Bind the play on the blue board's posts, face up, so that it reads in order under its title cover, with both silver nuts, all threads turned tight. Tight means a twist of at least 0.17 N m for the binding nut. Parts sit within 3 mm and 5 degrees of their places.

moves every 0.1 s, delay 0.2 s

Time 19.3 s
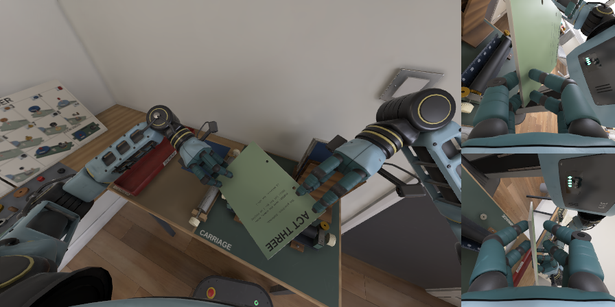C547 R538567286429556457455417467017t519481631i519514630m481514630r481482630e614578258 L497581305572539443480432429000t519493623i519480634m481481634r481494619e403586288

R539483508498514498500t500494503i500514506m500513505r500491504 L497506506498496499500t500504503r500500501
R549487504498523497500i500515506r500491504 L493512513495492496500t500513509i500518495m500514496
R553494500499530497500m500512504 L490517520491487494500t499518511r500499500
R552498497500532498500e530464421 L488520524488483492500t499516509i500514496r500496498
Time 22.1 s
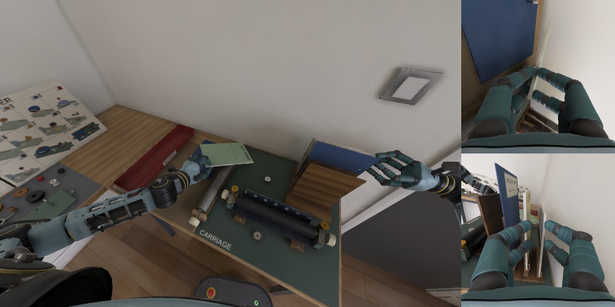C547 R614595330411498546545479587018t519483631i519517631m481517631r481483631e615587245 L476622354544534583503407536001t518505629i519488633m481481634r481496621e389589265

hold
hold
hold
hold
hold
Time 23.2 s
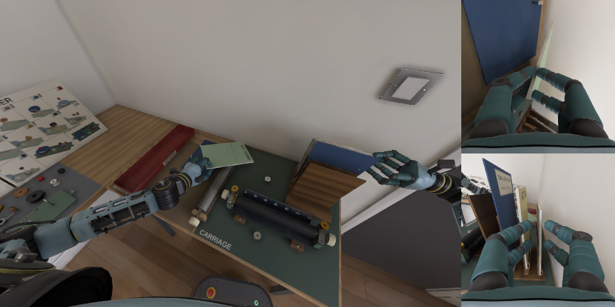C547 R614596332412499548547482586018t519483631i519517631m481517631r481483631e615587246 L476624354543534583503407537001t518505629i519488633m481482634r481496620e390590265

R507499494t500494500i500506500m500506500r500494500
R516498490
R521491485499500495500
R518480484499501490500
R506461484497500482500
R492444486496498476500e522468467
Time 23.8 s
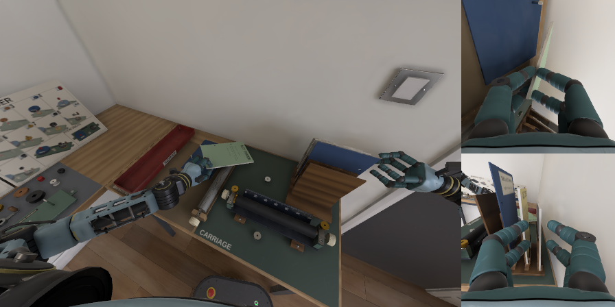C547 R618595329412500548547482586028t519478631i519522631m481522631r481478631e616585246 L476624354543534583503407537001t518505629i519488633m481482634r481496620e390590265

R475435488494495473500e521461471
R462434491494493472500e517459483
R450439494494492472500e512463496
R442444496495491473500
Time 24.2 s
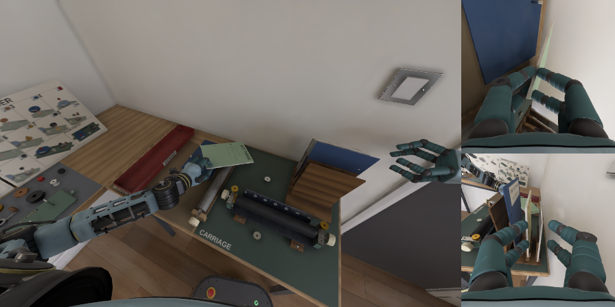C547 R618580325414525546540475588029t519477631i519523631m481523631r481477631e623575236 L476624354543534583503407537001t518505629i519488633m481482634r481496620e390590265

R435453498497491474500
R431461499499491475500
R427471502500492477500
R424480504502493478500
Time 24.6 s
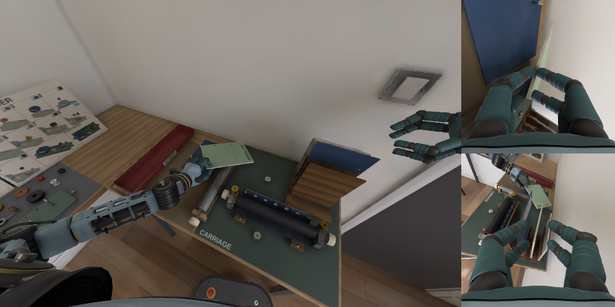C547 R599561323424555534521471593029t519477631i519523631m481523631r481477631e626564237 L476624354543534583503407537001t518505629i519488633m481482634r481496620e390591265

R422490507504494480500
R421500509506496482500
R422510510508498484500
R424518511509500485500
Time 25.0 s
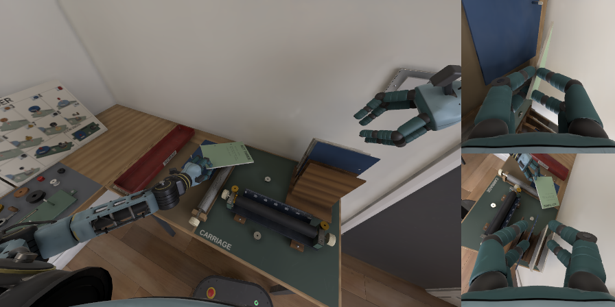C547 R574554324439574529504466594029t519477631i519523631m481523631r481477631e622563252 L476624354543534583503407537001t518505629i519488633m481482634r481496620e390590265

R428527513511502487500
R432534515512504488500
R437542517514506490500
R443548519515508491500
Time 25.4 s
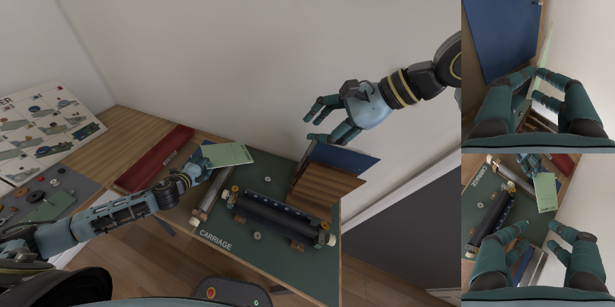C547 R549560328455581536496457590029t519477631i519523631m481523631r481477631e615563266 L476624354543534583503407537001t518505629i519488633m481482634r481496620e391590265

R449555520515510493500
R455559521515511494500
R463563523516512495500
R470566524516513495500e472530508
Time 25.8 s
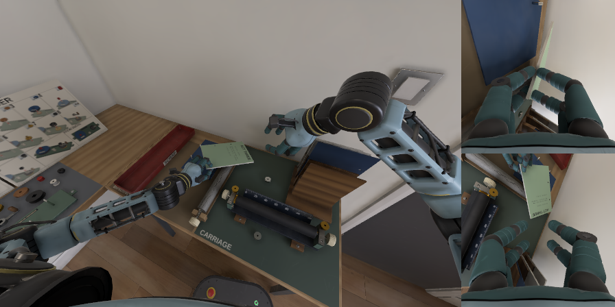C547 R529576336468579553498444583030t519477631i519523631m481523631r481477631e605569274 L476624354543534583503407537001t518505629i519488633m481482634r481496620e391590265

R478569525515513495500e473530504
R485569525513512496500
R493563523511509496500
R498556520508507496500
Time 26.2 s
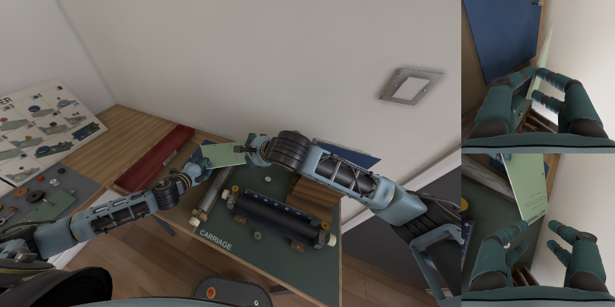C547 R518599345483570570506430571030t519477631i519523631m481523631r481477631e596579278 L476624354543534583503407537001t518505629i519488633m481482634r481496620e391590265

R500546515
R500538512
R501530510e493507499
R500524508e495504500
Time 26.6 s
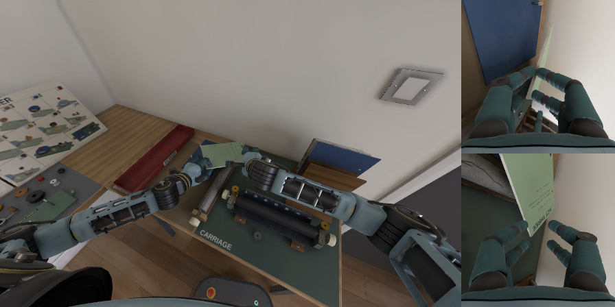C547 R516619353493563577509423563030t519477631i519523631m481523631r481477631e589588276 L476624354543534583503407537001t518505629i519488633m481482634r481496620e391590265

R500516504
hold
hold
R501499499
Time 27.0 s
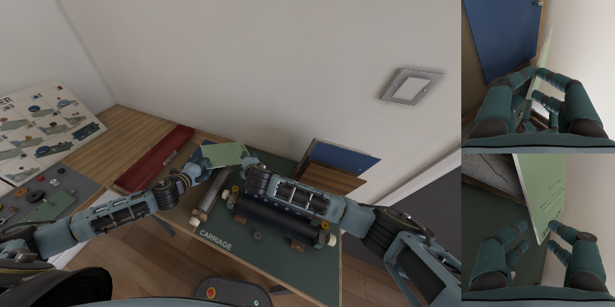C547 R516628356493562578509423563030t519477631i519523631m481523631r481477631e587590276 L476624354543534583503407537001t518505629i519488633m481482634r481496620e391590265

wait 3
R501499499
R502500499
hold
hold
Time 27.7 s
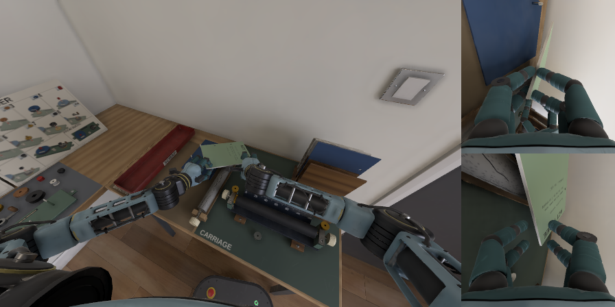C547 R517629356493562578509423563030t519477631i519523631m481523631r481477631e587590276 L476624354543534583503407537001t518505629i519488633m481482634r481496620e391590265

R501499499
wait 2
R500500507
R500500516
R500500522
R500499522
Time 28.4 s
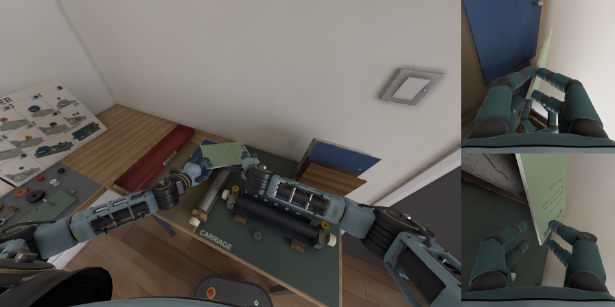C547 R517629357493562578509423563030t519477631i519523631m481523631r481477631e587590276 L476624354543534583503407537001t518505629i519488633m481482634r481496620e391590265

R501499521
R501498518
R501499512
hold
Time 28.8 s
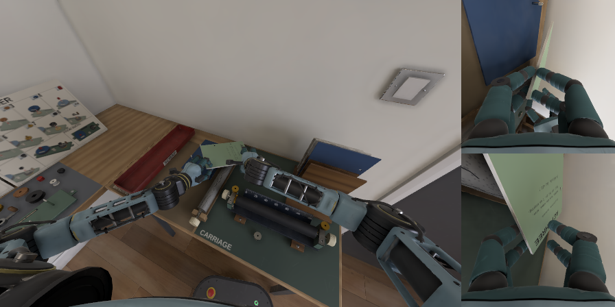C547 R517629365493563578509423563030t519477631i519523631m481523631r481477631e583589279 L476624354543534583503407537001t518505629i519488633m481482634r481496621e391590265

hold
hold
Ri500492500m500492500r500508500
Ri500486496m500486496r500506501
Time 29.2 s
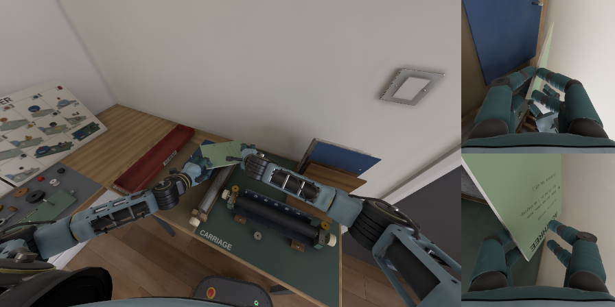C547 R517629368493562578509423563030t519477631i519523631m481523631r481477631e582589280 L476624354543534583503407537001t518505629i519488633m481482634r481496620e391590265

R501499499t500513500i500486496m500486496r500506501
Rt500512501i500486495m500486495r500507500
Ri500487494m500487494r500508499
Ri500487494m500487494r500509499
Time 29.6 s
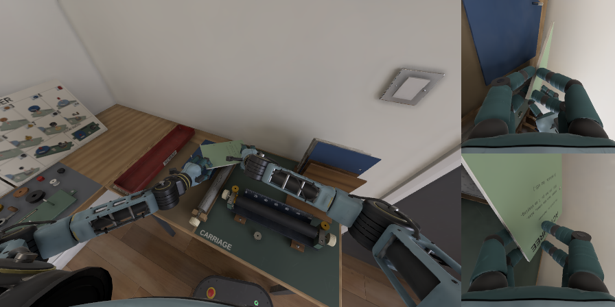C547 R517629368493562578509423563012t519483632i519511628m481511628r481483632e582589280 L476624354543534583503407537001t518505629i519488633m481482634r481496620e391590265

Ri500488493m500487493r500506499
Ri500488493m500488493r500507499 Lr500493496
Ri500488492m500488493r500510498 Lr500490494
Ri500488492m500488493r500511497
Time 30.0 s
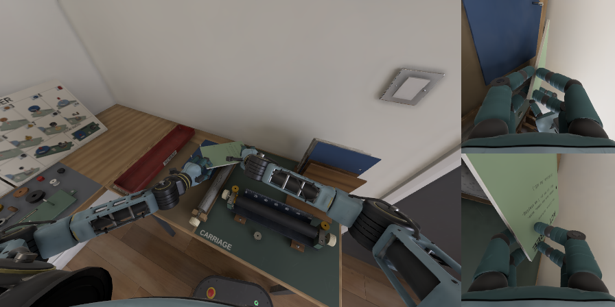C547 R517629368493562578509422562000t519485633i519501624m481505626r481488632e582589280 L476624354543534583502407537001t518504629i519487634m481483634r481497621e391590265

Rm500488493r500513496 Li500508497r500489492
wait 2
Lt500516502i500492500m500495500r500513506
Lt500514501i500493499m500492500
Lt500514501m500491500r500513506
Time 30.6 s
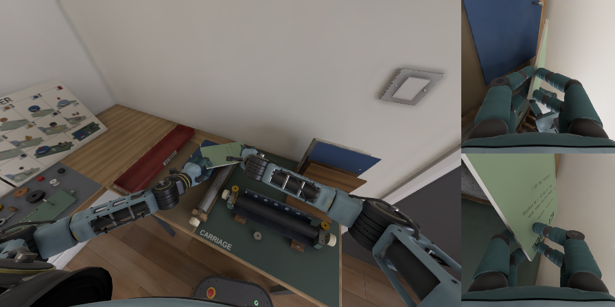C547 R517629368493562578509422562000t519484634i519499623m481503625r481488633e582589280 L476624354543534583502407537002t518504629i519487634m481483634r481497621e391590265

Lt500513501i500493499m500495499r500513505
Lt500507501i500496499m500500498r500514504
Lt500503501i500498499r500513504
Lm500502498
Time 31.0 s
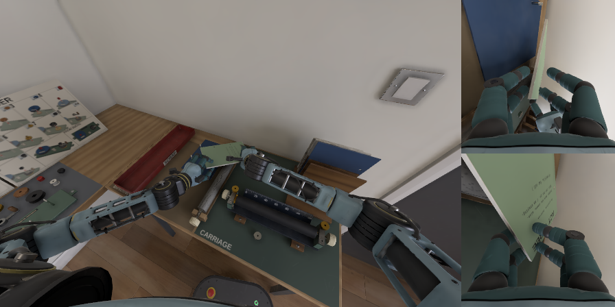C547 R517629368493562578509422562000t519485634i519499623m481503625r481488633e582589280 L476624354543534583503407537028t518523630i519479633m481475634r481512628e391590265

Lt501498500i500500499r500504501
hold
hold
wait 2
L501500499
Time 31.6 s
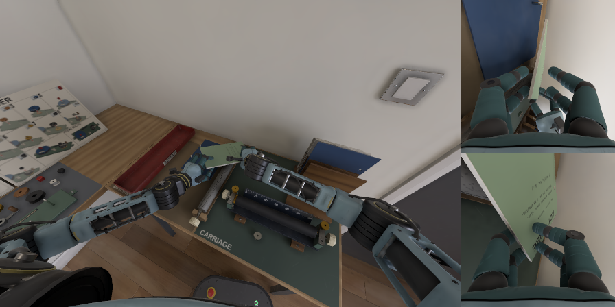C547 R517629368493562578509422562000t519485634i519499623m481503625r481488633e582589280 L476624354543534583503407537029t519523631i519478631m481478631r481522631e391590265

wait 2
L501499499501503499500i500499500m500499500
L501499499502507498500
L501500500504513497500
L500500501506518496500
L500500502507522494500
